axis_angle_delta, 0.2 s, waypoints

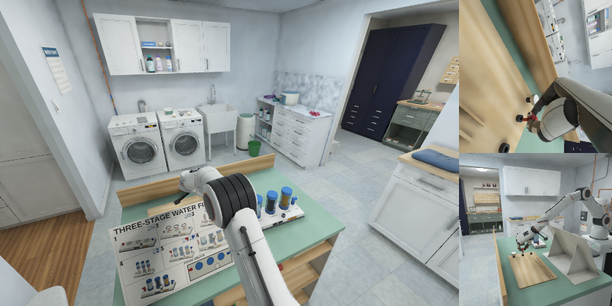R 817 97 934, 9 -52 -85, 97 23 -4, 2, tips 21 49 176, 23 81 178, 9 63 90, -14 59 80, -31 59 72. Base. Camera 32 139 1644, 86 -18 -48, -20 -98 0

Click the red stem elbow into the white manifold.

position: -1.2 -1.5 2.5; rotation: 0.28 0.55 -0.79 1.0; gripper: 0.0; thumb: 0.3 1.8 -0.6; index: 0.2 -1.6 -0.6; middle: 0.0 0.1 -0.1; ring: -0.1 0.1 -0.1; little: 0.0 0.0 -0.1
base: 0.0 0.0 0.0
